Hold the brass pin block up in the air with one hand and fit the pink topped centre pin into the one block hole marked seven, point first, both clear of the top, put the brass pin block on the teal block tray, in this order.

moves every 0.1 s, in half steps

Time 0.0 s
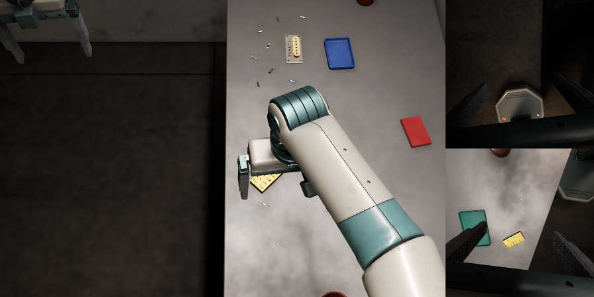C563 R523711336500600500401500490128e549634256 L410699408500600500599500510128e353646346

R497498497500500500460 L498498496500500500460
R498502496500494500460 L508502491498502496460
R498512493500482500460 L522510482498504490460
R498526487500462500460 L546522466496508480460
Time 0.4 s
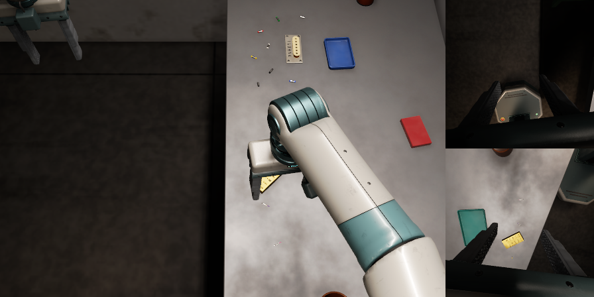C563 R523713336500600500401500484071e550635256 L412700407503600499600497509061e352647346

R498540482500442500460 L569532449493512469460
R497550479500426500460 L588540437491516462465
R496556478501414499468 L598542429488518457500e462546522
R497560476501404499500 L606544426487520454500e467556525
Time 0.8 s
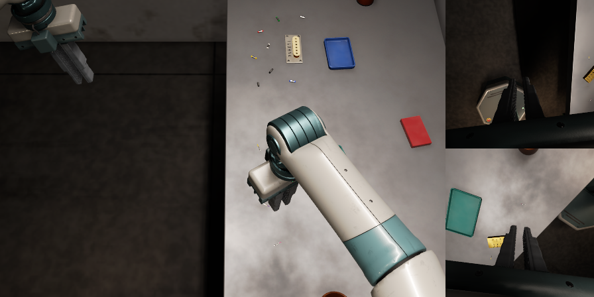C563 R523722333500600500417500444014e556645255 L427707397523597492597477501014e345652349

R496562475501396499500 L612546420486520450500e470570527
R496564475500390500500 L614548417486520450500e479584530
R496566475499388499500 L616548415484522448500e488598529
R496564475499390499500 L612544420486522450500
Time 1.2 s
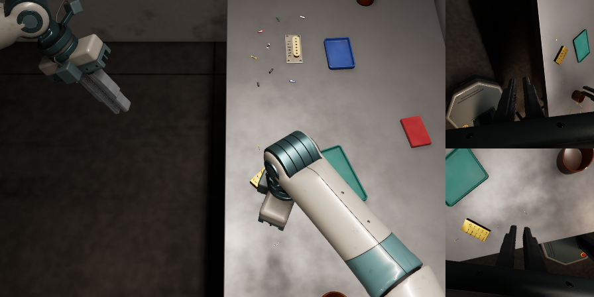C563 R523733329500600500467500405014e561656253 L446716383547586480586450492014e341664353

R496562475501394499500 L603540426486520453500
R499560475501402499500 L581532439489514461500
R497558473501408499500 L560522454493510472500
R497560476500422500500 L535510470498506482500
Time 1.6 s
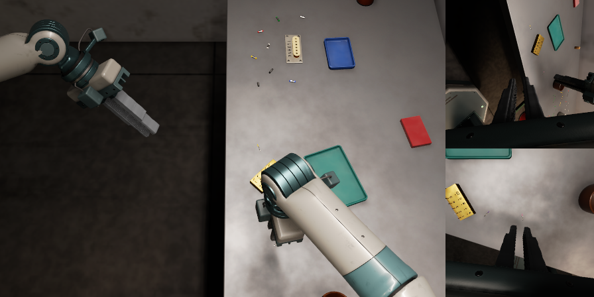C563 R522744325500600500525500403014e562661251 L460721374562573471573433489014e341679357

R498564482500438500500 L517504483498504490500
R498568487500460500500
R498566493500478500500
R498556496
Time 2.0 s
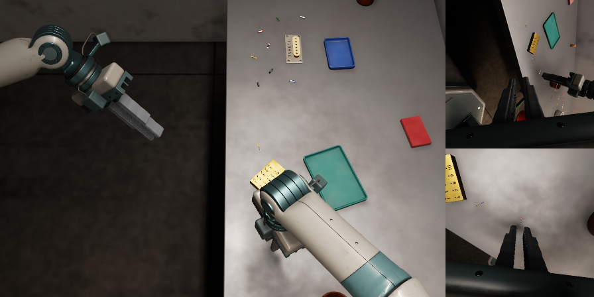C563 R522754323500600500546500411014e563663252 L462722373564571470571431489014e342682357

R499538499
R499522499 L497498497
hold
hold
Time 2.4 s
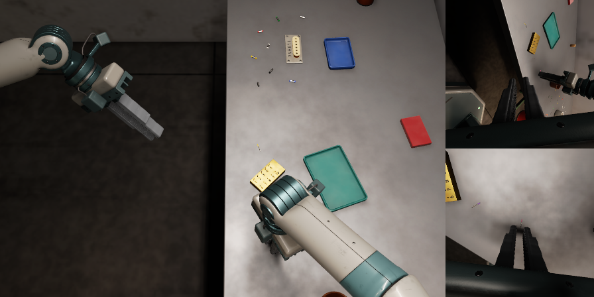C563 R523760323500600500547500412014e563664254 L462722373564571470571431489014e341682357

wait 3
R497496497
R496494496 L497496495
hold
R497496497
hold
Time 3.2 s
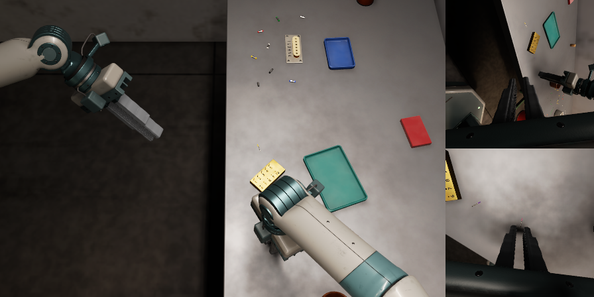C563 R522759323500600500547500412014e563664254 L461722372564571470571431489014e341682357

hold
R499500499501500499494
R499502499
R500506497500502500500
R500510497
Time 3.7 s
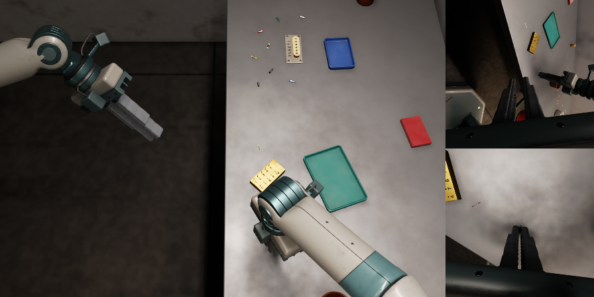C563 R522760323500600500547500412006e563664254 L461721372564571470571431489014e341682357

R499510499500502500500
R497510497
R497506497
R498504496
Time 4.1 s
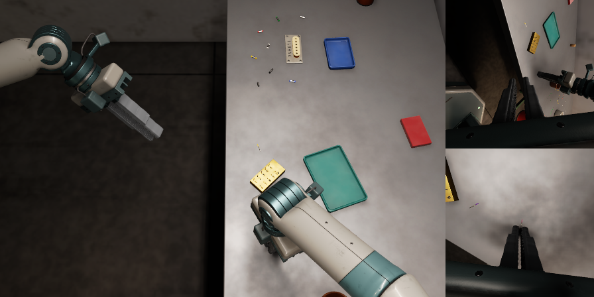C563 R522762323500600500546500411006e564665255 L461722372564571470571431489014e341682357

R499504499
R499504499
R499506499
R499498499
hold
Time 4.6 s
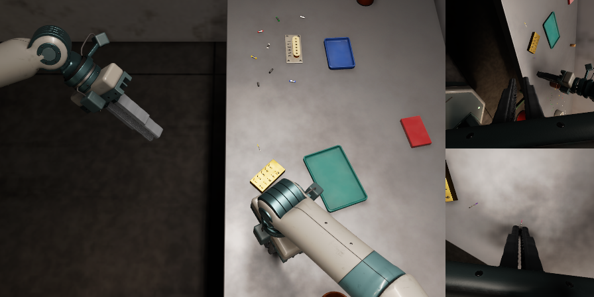C563 R522762323500600500546500411006e564665255 L461722372564571470571431489014e341682357

hold
hold
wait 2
R499498499500500500497
hold
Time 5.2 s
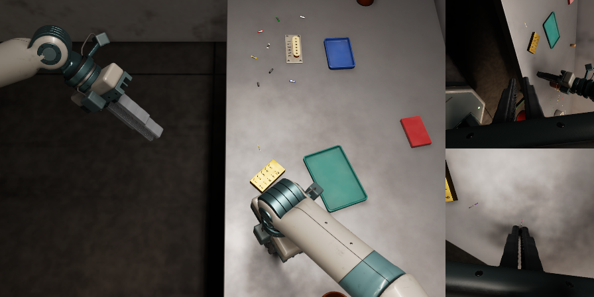C563 R522762323500600500546500411006e564665255 L461722372564571470571431489014e341682357

hold
hold
hold
hold
R498488496
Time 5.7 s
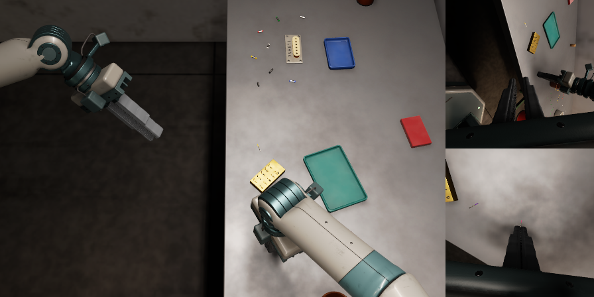C563 R522762323500600500546500411000e564665255 L461722372564571470571431489014e341682357

R497474497
R489458503503496503500
R477448511506492508500
R450446526512480519500
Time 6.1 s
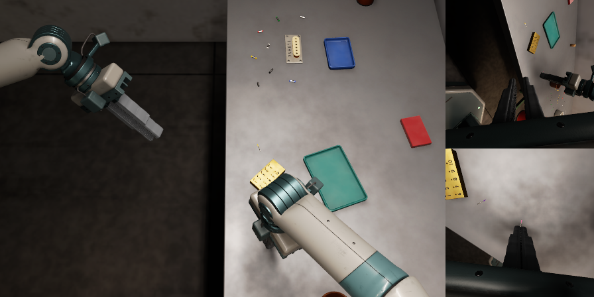C563 R520756324497600502548503412000e563664253 L461721372564571470571431489014e341682357

R426452538517470532500 L501500496
R398458554525458544500 L512514487
R380462562528450552500 L527530479
R369462568533446556500 L546554463
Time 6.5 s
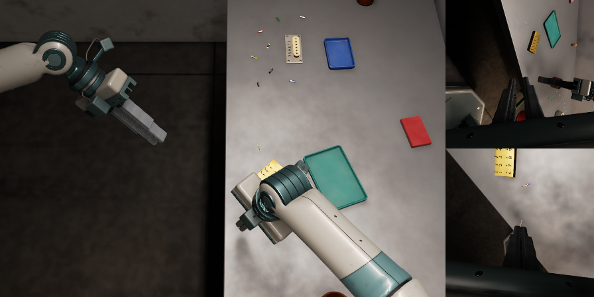C563 R503749333471595511564528429000e564667252 L464725370564571470571431488014e342683357

R367462569534444558500 L560568454
R372460565533446556500 L559570448
R381462558531450552500 L550560450e538524499
R402468547525460544500 L536542457
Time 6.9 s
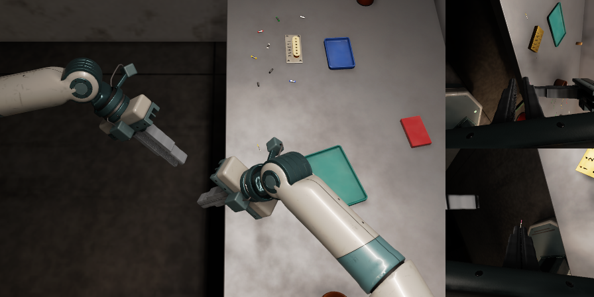C563 R483743344439578513568560458000e567679261 L474736363564571470571431488014e349689357

R425474533519470533500 L525532460
R454482518511482521500 L517520469
R475490507 L510514477
hold
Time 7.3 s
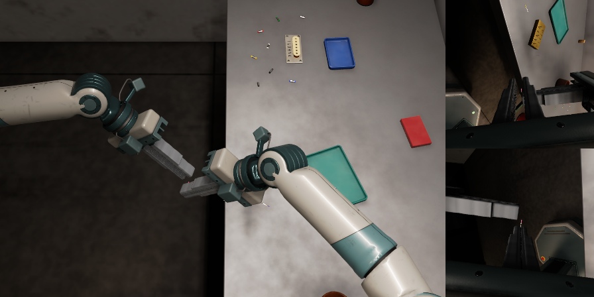C563 R475740348429570511564570469000e567685268 L477740358564571470571431489014e351690357

R496498499501500501500 L501502493
hold
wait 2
L498498496
L500500492
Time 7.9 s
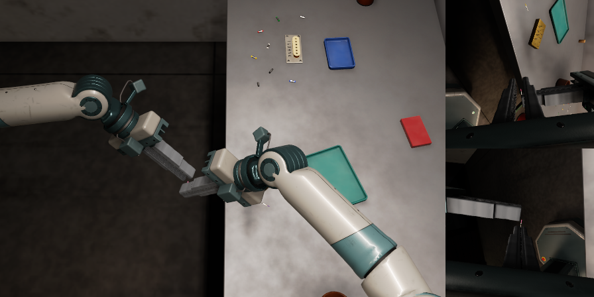C563 R475740348429569511564571469000e567685268 L477741357564571470571431489014e351690357

L501502487503502500500
L502504483504502498500
L502502483504504498500
L501502487
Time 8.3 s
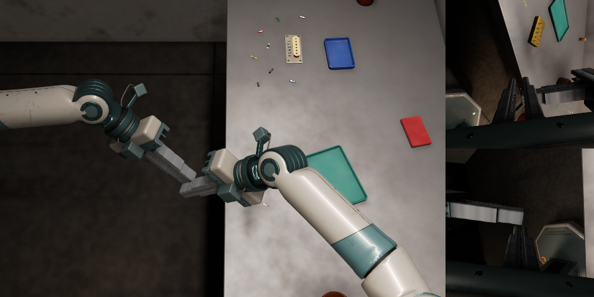C563 R475740348429569511564571469000e567685268 L478741356564571470571431487014e351690357

L498500493
hold
hold
hold
L499498499500500500487
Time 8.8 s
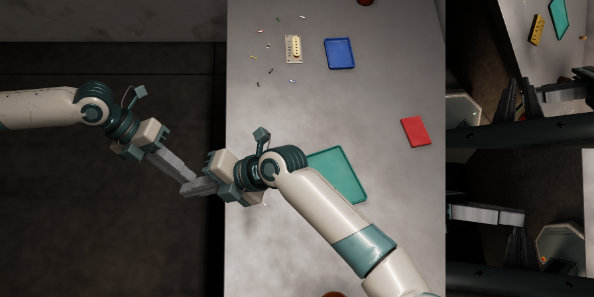C563 R475740348429569511564571469000e567685268 L478742355564571470571431486014e351691357

hold
hold
hold
hold
hold
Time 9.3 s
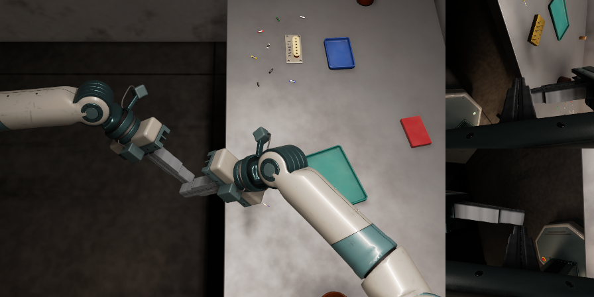C563 R475740348429569512564571469000e567685268 L478742355564571470571431486000e352691357

R497498497500500500540
R497498497500500500540
R499498499500500500540
R499498499500500500520
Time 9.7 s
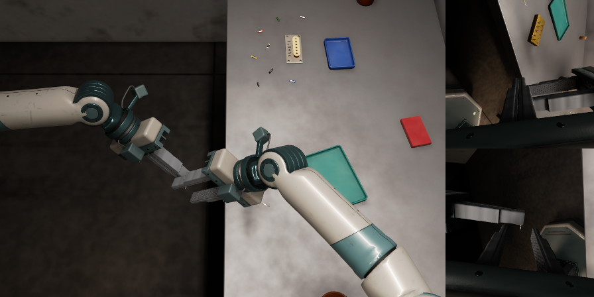C563 R475740348429569512564571469055e567685268 L478742355564571470571431486000e352691357

hold
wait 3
R502490491 L496494504
R510482485 L496492513
R532476485498504493500 L494488524
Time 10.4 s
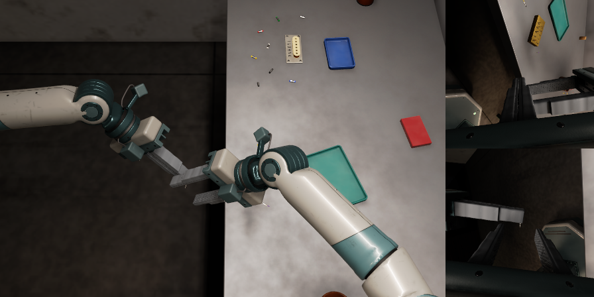C563 R475740348429569512564571469060e567684267 L478741355564571470571431486000e352691357

R553478494492508485500 L493486529503500500500
R588490519481516470500 L498480523513502498500
R613504545472522456500 L506474514525506499500
R630516562467528447500 L517462505548512497500e514428494
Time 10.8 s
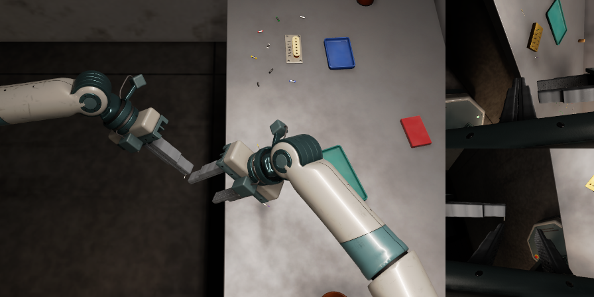C563 R488737349440580510570558459060e567683267 L478738360564572473570431481000e352689357

R634518569467532444500 L524450500566516498500e522394487
R636518567467532444500 L531438498582520498500e526368477
R633518565467532444500 L531432495588522498500e532358467
R620524558470528449500 L532430497592522496500
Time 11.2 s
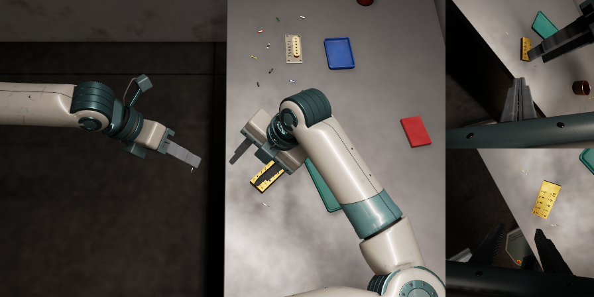C563 R511741361469595501574525438060e566693284 L483730361563578499565446447000e355669354

R599532548475524456500 L534428495592522496500
R567548533483516468500 L535426497592522496500
R536560516490508481500 L535426494588522498500
R514554505 L528438493569518497500
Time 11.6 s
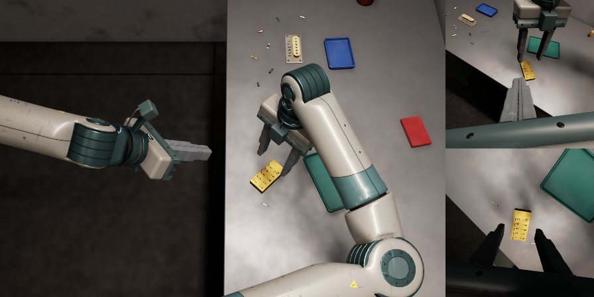C563 R525748368487599491569503428060e562701296 L489718360566568531556482419000e362647345

R504538501 L519454493548512497500
L510472495527506497500
R497506500
hold
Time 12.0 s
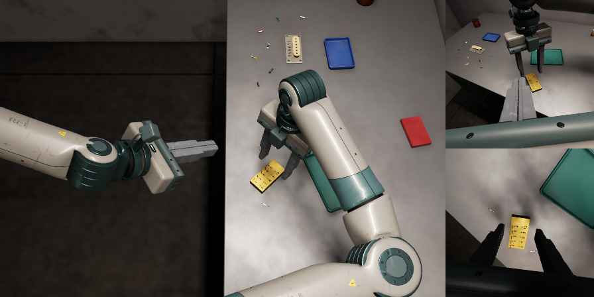C563 R526753368489599491569501428060e562702296 L492712360569559541551500414000e365644343

L499498499
hold
hold
R497502497
R497508497
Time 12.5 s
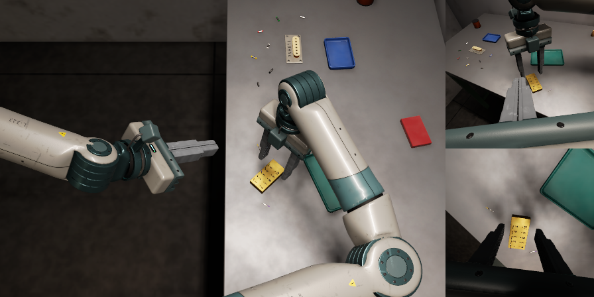C563 R526753368489599491569501428060e562702296 L492712360569559541551500414000e365645343

R499518499500500497500
R500524497
R499530499
R500530497
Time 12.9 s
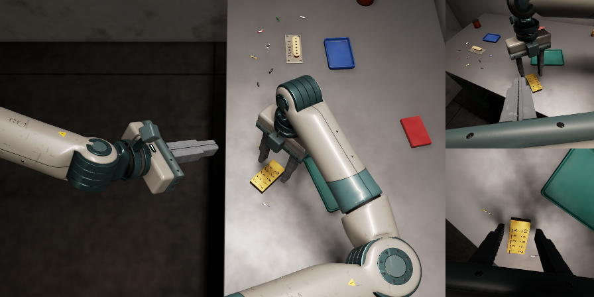C563 R526758368490599490569500428060e562703296 L492712360569559541551500414000e365645343

R499524499
R499516499
hold
hold
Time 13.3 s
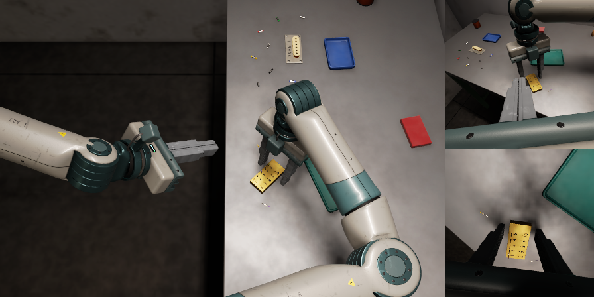C563 R526761368490599491569500428060e562703295 L492712360569559541551500414000e365645343

hold
hold
R499498499501500501460
R499498499501500501460
R498496496500500500460
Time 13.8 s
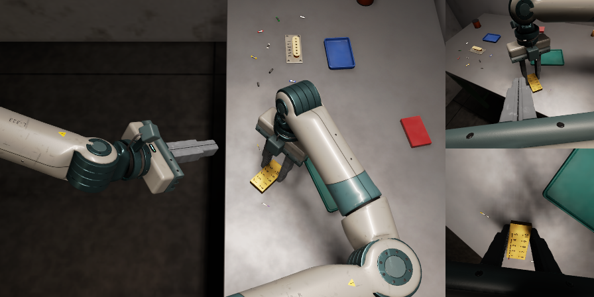C563 R526761368490599491569501428039e562703295 L492712360569559541551500414000e365645343

R498498496500500500490
R497498497500500500490
R499496499500500500490
hold
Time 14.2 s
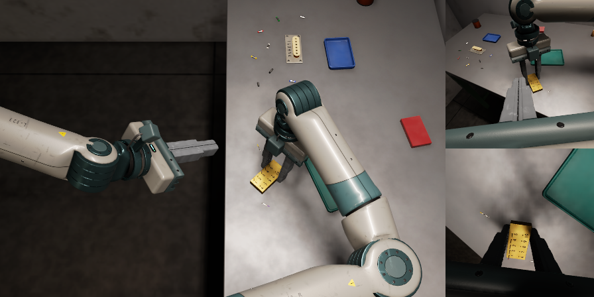C563 R526761368490599491569500428040e562703295 L492712360569559541551500414000e365645343

hold
hold
hold
hold
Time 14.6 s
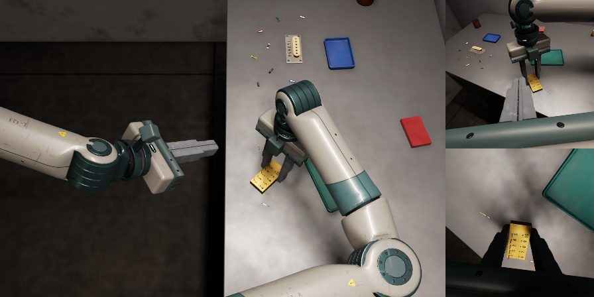C563 R526761368490599491569500428040e562703295 L492712360569559541551500414000e365645343

R497490497
R497482497
R497470497500502500500
R494458495499506501500
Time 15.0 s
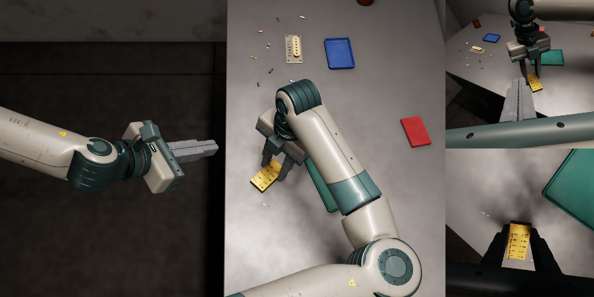C563 R526760368490599491569500428040e562703295 L492712360569559541551500414000e365645343

R482448490492516506500
R469440483484528509500e493496523
R455442476474544514500
R443446468467556516500
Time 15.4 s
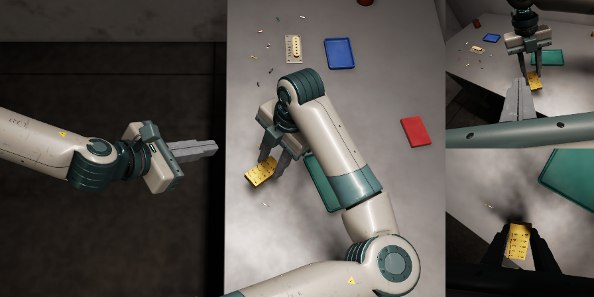C563 R523752366485598487561499421040e561702298 L492712360569559541551500414000e365645343

R431450463460568521500
R424450462456576522500
R421450462455580524500 L500502497
R420450464453580525500 L501508499
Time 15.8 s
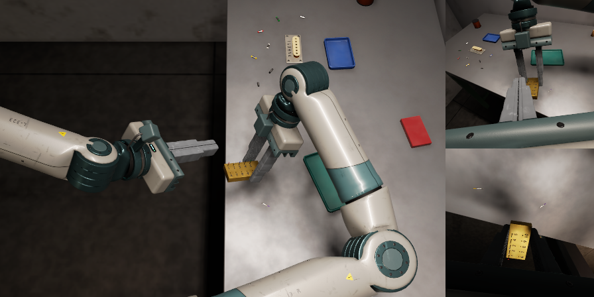C563 R510743360463589474521481404040e561702299 L492712360569559541551500414000e365645343

R426452466457574524500 L504518501
R433456473462566522500 L506526502
R448464480471552517500 L506534502e517524507
R459472485478538513500 L504538501500502500500e516526509
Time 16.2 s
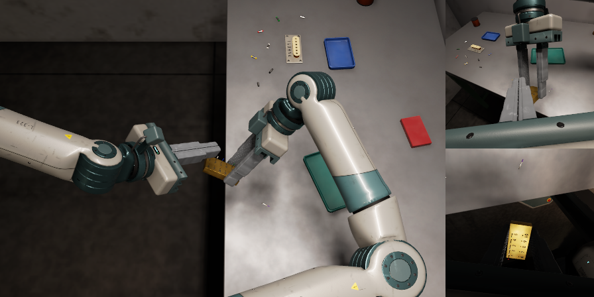C563 R498737356442577474486460409040e563700293 L493716361569559541551500414000e366648344

R477482490488522508500 L501534499e510526509
L499526499
L496516496
L496510496
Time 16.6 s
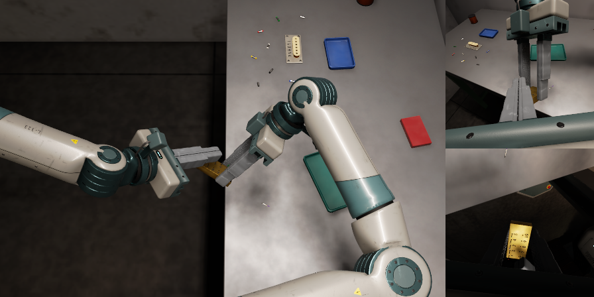C563 R496735355438574476479454414040e564699291 L493722361570559540550500414000e367652346

hold
hold
L497498497
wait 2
L496498496
L496500496501500499500
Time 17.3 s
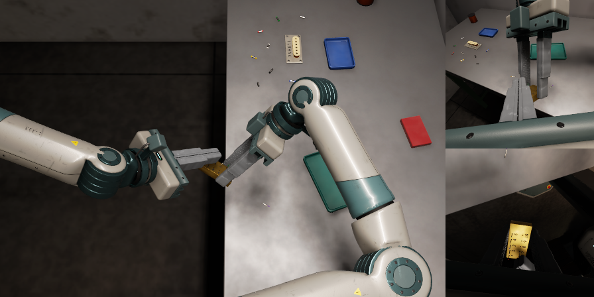C563 R496735355438574476479454413040e564699291 L493723361570559540550500413000e367653346

L494500495
L496502496
L494500498501500499500
hold
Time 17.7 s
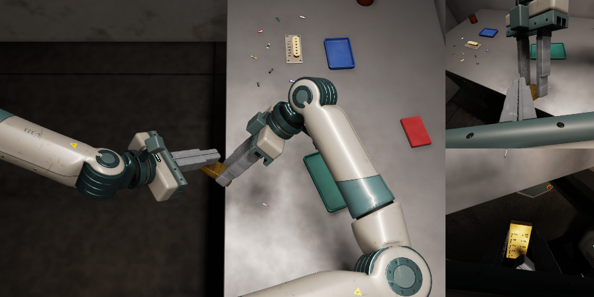C563 R496735355438574476479454413040e564699291 L493723361570559541550500413000e366654347

L497498497
hold
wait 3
L499498499
L499498499499498501500
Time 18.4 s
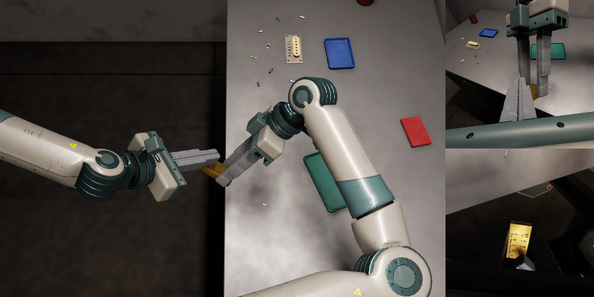C563 R496735355438574476479454413040e564699291 L492723361570558541550500413000e366654347

hold
hold
L498498496
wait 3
L497498497501502499500
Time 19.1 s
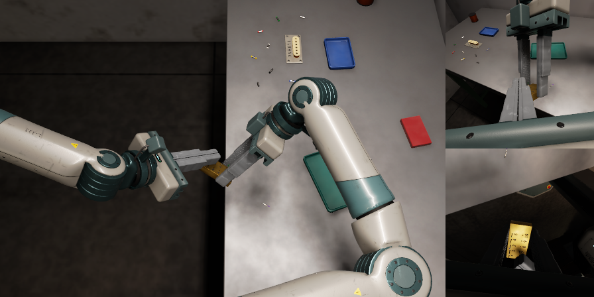C563 R496735355438574476479454413040e564699291 L493723361569559541551500414000e367653346

hold
L496500496
hold
L497502495501500501500
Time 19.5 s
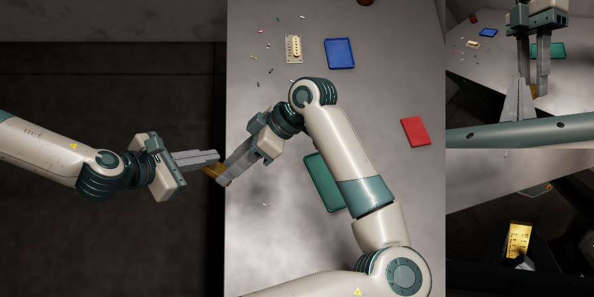C563 R496735355438574476479454413040e564699291 L492724360570559541550500413000e366654347

L496502496
L494504495
L494504495
L494504495
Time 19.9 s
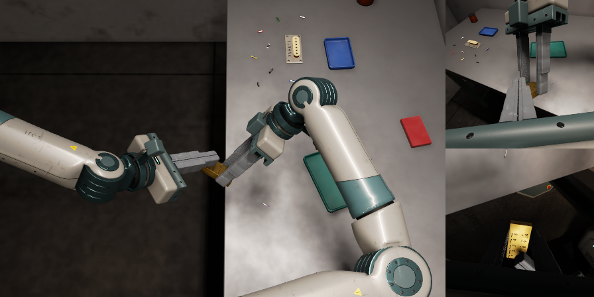C563 R496735355438574476479454413040e564699291 L492724360570559541550501414000e366655347

L494504495
L494504495
hold
hold
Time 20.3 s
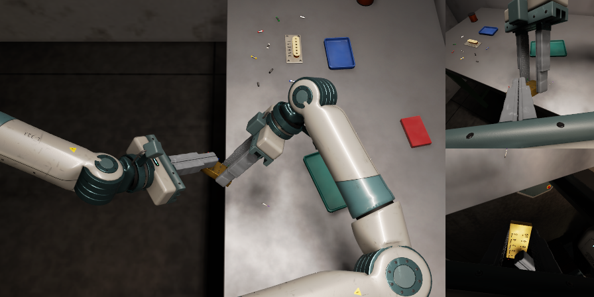C563 R496735355438574476479454413040e564699291 L491725360570559541550501414000e366655348

hold
L497500497500500500510
L497500497500500500508
hold
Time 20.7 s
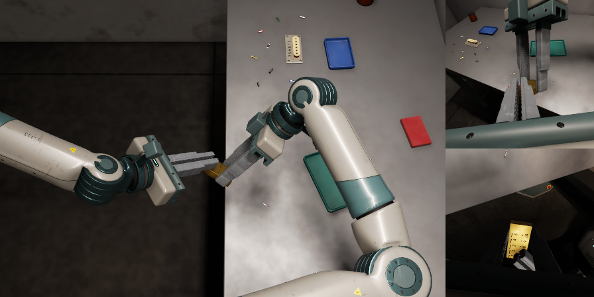C563 R496735355438574476479454413040e564699291 L491726360570559541550501413006e366656348

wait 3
L498494496
L498488496
R500496497 L494476495
R504496498500502500500 L490464494e494470489
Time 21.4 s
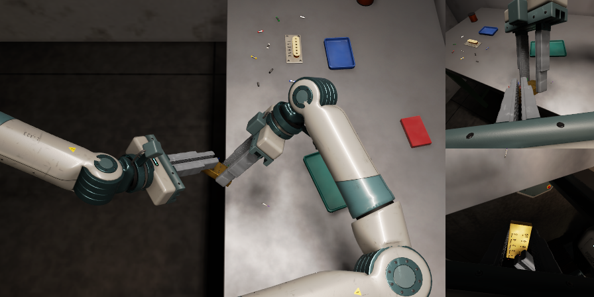C563 R496735355438574476479454413040e564699291 L491725360570559541550501414006e366655347

R520500499501508496500 L482446487e485454484
R540502501502516489500 L475432483e475444480
R570508503502528480500 L468422479e467438476
R594512503503536473500 L463422475e463438475
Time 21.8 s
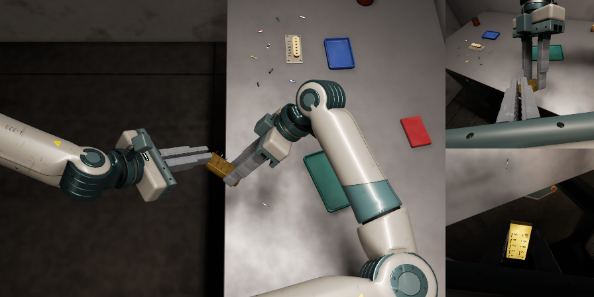C563 R502736355440578481470456415040e565696287 L488714358570559541550501414006e361646344

R614516505504544466500 L468434479e469448478
R625516507504548463500 L475450483e478462483
R634516507503552460500 L485470490e488478489
R639516506503554460500
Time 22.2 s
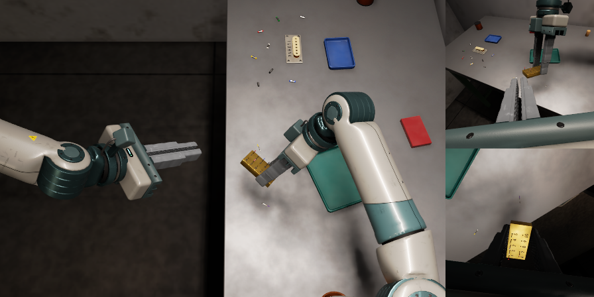C563 R519739356452588495444465425040e567688275 L483706355570559541550501414006e357638341

R639516506505554459500
R635514505503552460500 L497498497
R628516504504548463500
R619518502504544466500
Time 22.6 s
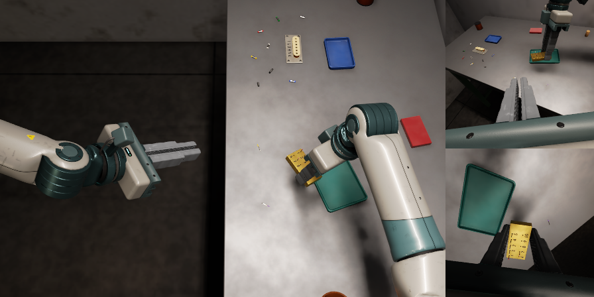C563 R546743358478597509415485450040e567682267 L483705355570559541550501413006e356638341

R596526500504536471500
R571536499503526479500
R541544499504516487500e500502500
R520548499e501512501
